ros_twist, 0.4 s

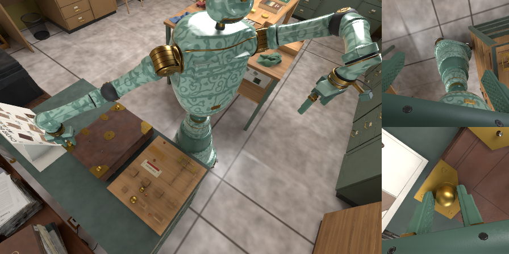R -7 -765 96, 0 0 -100, 19 98 0, 33. L 444 194 507, 0 0 -100, 0 -100 0, 110. Base. Camera 638 -447 1008, -46 29 -84, 41 91 8

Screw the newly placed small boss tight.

right_twist: {linear: {x: -0.001, y: 0.000, z: -0.001}, angular: {x: 0.00, y: 0.00, z: 2.06}}
right_gripper: {position: 0.033}
left_twist: {linear: {x: 0.000, y: 0.000, z: 0.000}, angular: {x: 0.00, y: 0.00, z: 0.00}}
left_gripper: {position: 0.110}
cmd_vel: {linear: {x: 0.000, y: 0.000}, angular: {z: 0.000}}
